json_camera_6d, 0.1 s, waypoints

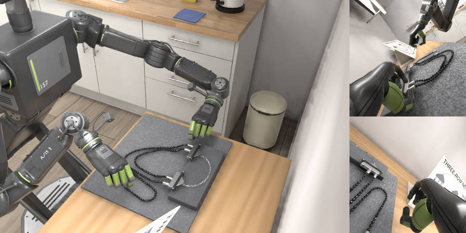R -149 199 933, 20 90 39, 77 10 -63, 9, tips 17 29 106, 18 64 108, 6 43 74, -10 40 66, -21 39 60. L 61 85 1129, -29 94 18, 33 -8 94, 8, tips 19 -31 107, 18 -64 108, 6 -43 68, -10 -41 60, -22 -40 54. Base. Camera 830, 2 -77 -64
{"right": {"position": [-0.149, 0.199, 0.933], "rotation": [0.603, -0.423, 0.676, 0.773, 0.102, -0.626], "gripper": 0.009, "thumb": [0.017, 0.029, 0.106], "index": [0.018, 0.064, 0.108], "middle": [0.006, 0.043, 0.074], "ring": [-0.010, 0.040, 0.066], "little": [-0.021, 0.039, 0.060]}, "left": {"position": [0.061, 0.085, 1.129], "rotation": [-0.898, -0.332, 0.290, 0.332, -0.078, 0.940], "gripper": 0.008, "thumb": [0.019, -0.031, 0.107], "index": [0.018, -0.064, 0.108], "middle": [0.006, -0.043, 0.068], "ring": [-0.010, -0.041, 0.060], "little": [-0.022, -0.040, 0.054]}, "base": [0.000, 0.000, 0.000]}

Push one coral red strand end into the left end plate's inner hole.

{"right": {"position": [-0.150, 0.200, 0.933], "rotation": [0.596, -0.419, 0.685, 0.780, 0.098, -0.618], "gripper": 0.010, "thumb": [0.018, 0.029, 0.106], "index": [0.018, 0.065, 0.107], "middle": [0.006, 0.044, 0.074], "ring": [-0.010, 0.040, 0.067], "little": [-0.022, 0.039, 0.059]}, "left": {"position": [0.060, 0.085, 1.128], "rotation": [-0.896, -0.334, 0.294, 0.337, -0.076, 0.939], "gripper": 0.009, "thumb": [0.019, -0.030, 0.107], "index": [0.017, -0.064, 0.108], "middle": [0.006, -0.043, 0.071], "ring": [-0.010, -0.040, 0.063], "little": [-0.021, -0.040, 0.057]}, "base": [0.000, 0.000, 0.000]}
